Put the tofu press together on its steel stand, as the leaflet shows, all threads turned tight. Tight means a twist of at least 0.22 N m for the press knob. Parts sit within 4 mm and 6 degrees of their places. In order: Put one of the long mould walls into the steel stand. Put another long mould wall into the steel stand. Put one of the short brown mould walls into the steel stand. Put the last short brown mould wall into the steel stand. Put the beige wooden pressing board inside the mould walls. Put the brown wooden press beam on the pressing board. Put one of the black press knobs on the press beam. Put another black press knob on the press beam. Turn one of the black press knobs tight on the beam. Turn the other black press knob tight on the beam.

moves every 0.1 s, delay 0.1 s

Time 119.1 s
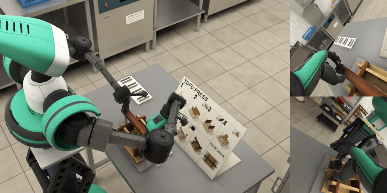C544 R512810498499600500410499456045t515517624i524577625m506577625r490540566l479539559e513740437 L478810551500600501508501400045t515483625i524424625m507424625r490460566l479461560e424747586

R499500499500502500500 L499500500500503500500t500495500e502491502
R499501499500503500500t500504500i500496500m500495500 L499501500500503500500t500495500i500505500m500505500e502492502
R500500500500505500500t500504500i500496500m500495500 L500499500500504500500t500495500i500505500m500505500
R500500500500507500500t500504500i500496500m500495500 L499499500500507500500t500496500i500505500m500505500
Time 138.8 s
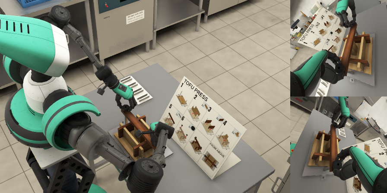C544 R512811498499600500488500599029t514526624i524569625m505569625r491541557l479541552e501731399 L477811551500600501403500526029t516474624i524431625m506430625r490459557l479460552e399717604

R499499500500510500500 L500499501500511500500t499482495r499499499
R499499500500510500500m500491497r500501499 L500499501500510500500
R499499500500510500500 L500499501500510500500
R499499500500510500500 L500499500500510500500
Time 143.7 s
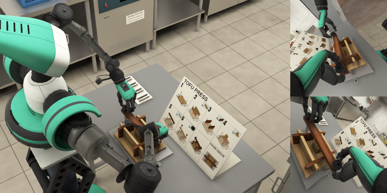C544 R512811498500600500541500591045t515516625i524577625m506577625r490540566l478540559e499732397 L478811551500600500431500573045t515483625i524423626m507423625r490460566l478461560e403714602

R499501500500490501500 L500501500501489500500e515475490
R500501500500490501500 L500500501501489500500e515475489
R501500499500490500500 L499500500500490501500
R501499500501489500500 L499500499499489501500e499498500
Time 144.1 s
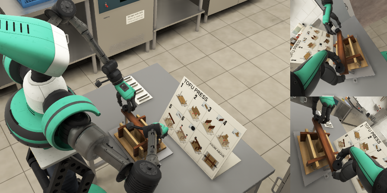C544 R512811498499600499529501596045t515516625i524577625m506577625r490540566l479539560e499730397 L478811551501600501422500562045t515483625i524423626m507423625r490460566l478461560e408705599

R500500500500484500500 L499500497499484500500e475532516
R499500500500477500500 L500499499500477500500
R500499501500473500500 L501498504501472499500
R500499501500471500500 L500499503501470499500
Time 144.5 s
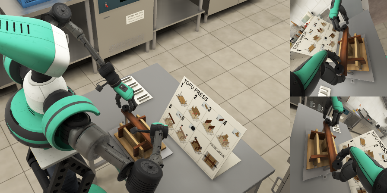C544 R512811498499600500500500600045t515516625i524577625m506577625r490540566l479539560e500729398 L477811551499600500407499538045t515483625i524423626m507423625r490460566l478461560e401714603

R501500499500465500500 L501500501501465499500e493530501
R501500499500458500500 L502500500500459500500
R501500500501452500500 L502499499500453500500e520524492
R500500501501448500500 L500500499501448500500
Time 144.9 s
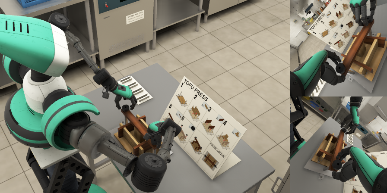C544 R512811497500600499456501590045t515516625i524577625m506577625r490540566l479539560e504730404 L477810551500600500400500492045t515483625i524423626m507423625r490460566l478461560e397728604

R500500501500446500500 L500500499501446500500e539525482
R500499501499445500500 L500501499500445500500e543521477
R500499500499445500500 L500501499501445501500e542520474
R500500500500445500500 L500500498501446501500
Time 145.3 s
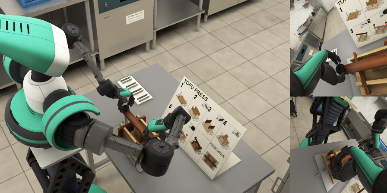C544 R512811498499600500403499523045t515516625i524577625m506577625r490540566l479539560e511734420 L478810551501600500443500418045t515483625i524423626m507423625r490460566l478461560e411738597

R501500500500451499500 L500500497501452501500e527522474
R500500500499462499500e504496530 L499500498500463501500e522509480
R500500500499476499500 L499500498500477501500e516498489
L500500499500490501500
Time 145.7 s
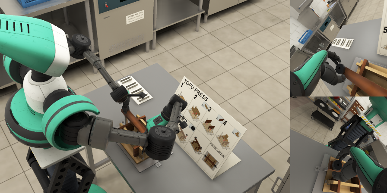C544 R512811498499600500408499460045t515516625i524577625m506577625r490540566l479539560e514735436 L478810551501600500503500400045t515483625i524423626m507423625r490460566l478461560e422746587

hold
hold
hold
Rt500505500i500495500m500495500 L500500500500501500500t500495500i500506500m500505500
R500500500500501500500 L500500500500502500500
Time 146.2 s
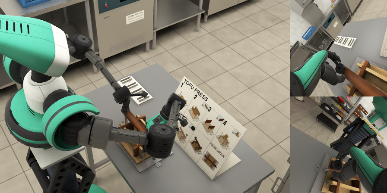C544 R512811498499600500410499456045t515516625i524577625m506577625r490540566l479539560e514734438 L478810551500600500508500400045t515483625i524423626m507423625r490460566l478461560e424745586

R500500500500502500500t500505500i500495500m500495500e500498499 L500500500500503500500t500495500i500506500m500505500
R500500500500503500500t500505500i500495500m500495500e500497498 L500500500500503500500t500495500i500506500m500505500
R500500500500505500500t500504500i500495500m500499500e500497497 L499500500500504500500t500496500i500501500m500505500
R500500499500507500500t500505500i500499500 L499500500500507500500t500495500m500501500
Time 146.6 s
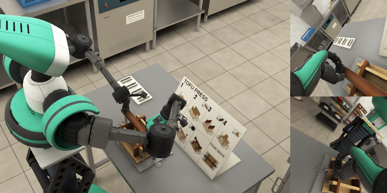C544 R512811498499600500409499459034t515522625i524571626m506572626r490540566l479539560e514734438 L478811551500600500504500400033t515478625i524430626m507429626r490460566l478461560e424744586

R500499500500514500500t500503499i500498499m500497499 L500500500500514500500t500493499i499505499m499503499l501500499
R500500500500522500500t502511498i499494499m500492498r500500498l500501498 L500500500500522500500t500486497i499510498m499506498r500500497l501500497
R500500499500536500500t503518495i499490498m500489497r500500497l501500497 L499500500500535500500t499485496m500508497e485482517
R500500499500548500500t504520494i498489497l501500497 L499500500500548500500t499487496m500507497r500500497l501500497
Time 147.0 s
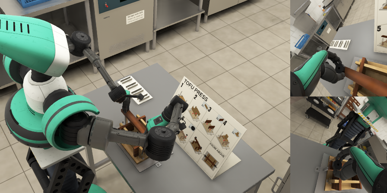C544 R512811498499600500402499478031t514524624i524570625m506571625r490540566l479539559e514734434 L478811551500600500484500401030t516476625i524431626m506431626r490460565l479461559e422742589

R499500499500554500500t504520494i498488497m499489496r500500497l501500497e490496455 L499500500500554500500t499485496r500500497l501500498e469473526
R499499499500555500500r500500497 L499500501500555500500t499482495i499509497m500508497l500500498
R499499499500555500500l500500498 L499499501499555500500t499480494r500500497l500500498e460473522
R500499499501554500500m500490497r500500497l500500498 L499499501499554500500l500500498
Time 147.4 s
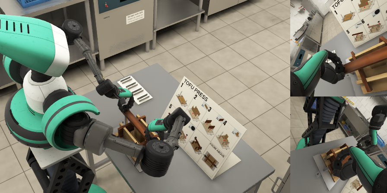C544 R512811498499600499413500550029t514525624i524569625m506570625r490540562l479539556e510733417 L478811551500600501421500438029t516476624i524432625m506431625r490460561l479461555e410732599

R500499499501549500500 L499499501499549499500t499481495i498509498r500499497l500499498e473476510
R500499499500544499500r500501497l500501498 L499499501499544499500i498510498m499509497l500499498
R500499500500537500500 L500499501499536500500
R500499500501524500500 L500499501500524500500t499483495r500499498l500499499
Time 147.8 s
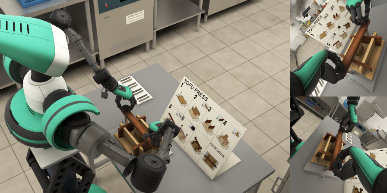C544 R512811498499600499468501595029t515526624i524569626m506570625r491540559l479540553e503730402 L477811551500600501400500506029t516474624i524431625m506430625r490459558l479460553e399721604

R499499500501514500500r499501498l500501499 L500499501500514500500
R499499500500510499500 L500499501499510500500
R499499500500510499500 L500499501499509500500r499499499l500499499
R499499500500510500500e499496498 L500499501500509500500t499484496i499509498
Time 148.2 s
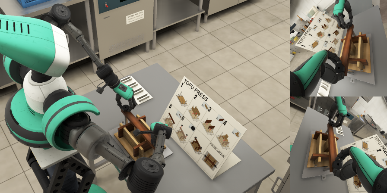C544 R512811498499600500493500600029t515525624i524569626m506569625r490541557l479541552e501729399 L477811551500600501405500531028t516475624i524432625m506431625r490458556l478459552e400715603

R499499500500509500500r500502499l500501499 L500499501500510500500t499482495i498511497
R500499500500509500500 L500500501500510500500r500499500
R500499500500510500500 L500500500500509500500
R499499500499510500500 L500500501501509500500
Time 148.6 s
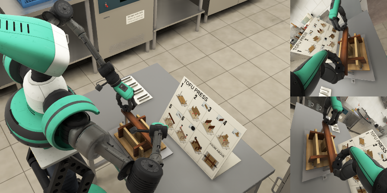C544 R512811498499600500509500600029t515525624i524569626m506569625r490543556l478542551e500728398 L477811551500600500411500546028t516475624i524432625m506431625r490457556l478458551e404709601

R499499500499509500500 L499500502501510501500e515482489
R500499500500509500500 L500500502500510501500e508491494
R500499500500510500500 L500500502500509500500e502501499
R499499500500511500500 L500499501500510500500e496509504
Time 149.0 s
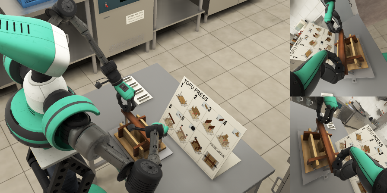C544 R512811498499600500521500598029t515525624i524569626m506569625r490543555l478542551e500729397 L478811551500600501418500557028t516475624i524432625m506431625r490457556l478458551e409703598

R499499500500510500500 L500499500500511500500
R499499500500510500500 L500499500500511500500t497482495m501509497
R500499500499510500500 L500499501500510500500
R500499500499510500500 L500499501500510500500
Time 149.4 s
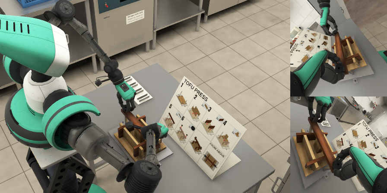C544 R512811498499600500538500593029t515525624i524569626m506569625r490543555l478542551e499730397 L478811551500600501428500570028t516475624i524432625m506431625r490457556l478458551e405709601

R499499500500510500500 L501499501499510500500e489523506
R499499500500510500500 L501499501499510500500
R500499500500510500500 L501499501500510500500e494518502
R500499500500510500500 L501499501500510500500
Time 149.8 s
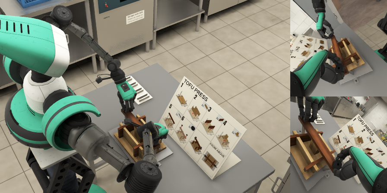C544 R512811498499600500551500586029t515525624i524569626m506569625r490543555l478542551e500731397 L477811551500600500439500579029t515475624i524432625m507431625r490457556l478458551e401718603

R499499500500517500500 L501499501500517500500e501520499
R500499501499534500500 L501499501500534500500
R500499501499548501500 L501499501500548500500
R500499501500554500500 L502499501499554500500e536514484
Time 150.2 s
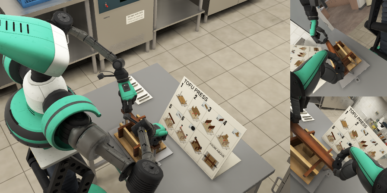C544 R512811498499600500574501567029t515525624i524569626m506569625r490543555l478542551e502734401 L477811551500600501465499594029t515475624i524432625m507430625r490457556l478458551e403726602

R500499501500555500500 L502499500499555500500
R501499501499555500500e513525550 L502498500500556500500e544505475
R501499501499551500500 L502498500500551500500t500482495
R500499501499540500500 L502498499500540500500
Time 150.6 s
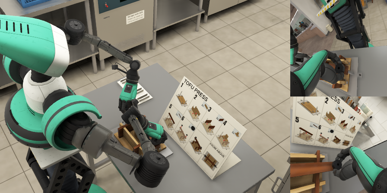C544 R512811498499600501600501504029t515525624i524569626m506569625r490543555l478542551e507744418 L477811551500600500533500594029t514475624i524432625m507431625r490457556l478458551e419731594

R500499500499527500500 L501498499500527500500e520498485
R500499500499513501500 L501498499500513500500
hold
hold
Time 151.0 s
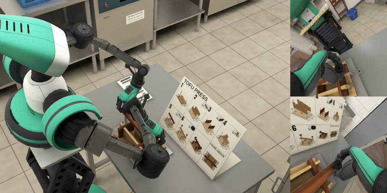C544 R512811498500600500588500453029t514525624i523568625m506569625r490543555l478542551e508750428 L478811551501600500576500565029t515475624i524432625m507430625r490457556l478458551e427731588

hold
hold
R500498500
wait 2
R500498500500499500500t502512497i499493498m500495498 Lt500489497i499506498m500506498
R500498500500498500500t500502500i500499500m500499500 L501499499501498500500t500498500i500501500m500501500
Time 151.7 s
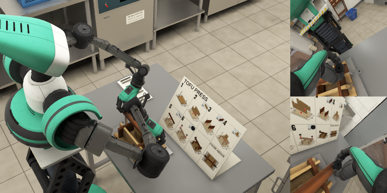C544 R512811498499600500589501454029t515525624i523569626m506569625r490543555l478542551e508750428 L478811551500600500576500565029t515475624i524432625m507430625r490457556l478458551e427731588

R500498500500496500500t500499500i500501500m500501500 L501499499501496500500t500501500i500499500m500499500
R500499500500493500500t500499500i500501500m500501500 L500499499500493500500t500502500i500499500m500499500
R500499500500486500500t500499500i500502500m500502500 L500499500500486500500t500502500i499498500m500498500
R500499500501478500500t500498500i500502500m500503500e501487483 L500499500500477500500t500502500i499498500m500498500
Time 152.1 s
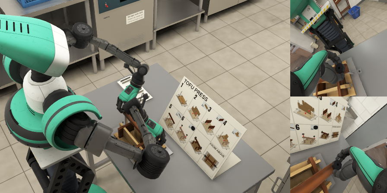C544 R512811498499600499592501461033t515523624i524571626m506571626r490543555l478542551e508749427 L478811551500600501571499571033t515477624i524429626m507428625r490457556l478458551e426731589

R500500500501464500500t500494500i500506500m500507500r500498502l500499502 L500500500500464500500t500506500i499494500m500494500r500502502l500501502e475499518
R499500499500452500500r500499504l500499503 L499500500500452500500i500494500r500503504l500501503
R498500498500446500500m500503500r500498507l501498506 L499499500500446500500i500496500m499498500r500502507l501502506e458494524
R499499498500446500500t500499500l501499503 L498499500500445500500i500499500l501501504
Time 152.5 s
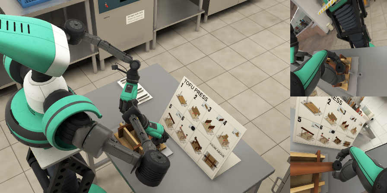C544 R512811498499600499598501518044t515517624i524576626m506577626r490542558l478541553e507742416 L478811551500600501520499598044t515482624i524423626m507423626r490459559l478459553e416731596

R499499498501448500500r500500504 L498499500499448500500r500500504l500500503e461487517
R500500499501451500500r500500502l500500502 L499500500500451499500i500501500r500500502l500500502
R501500499501460500500r500500502e491484482 L500500499500460500500r500500502e484476505
R501499499501471500500r500500502 L500499499499471500500r500500502
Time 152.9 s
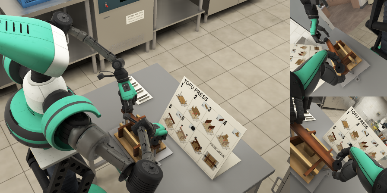C544 R512811498500600499561501579045t515517624i524577626m506577626r490541564l478540557e501733400 L478811551500600501449499586045t515483624i524423626m506424626r490460564l478460558e401726603

R502500499501478501500r500500502l500500502e497495496 L500500500500478500500l500500501e503475499
R501501500500480501500r500499501 L499501500500480500500
R501500500500481500500r500499501 L499500500500480500500e505482497
R500499499500479500500l501499501 L499499498500479500500l501501501e494502502
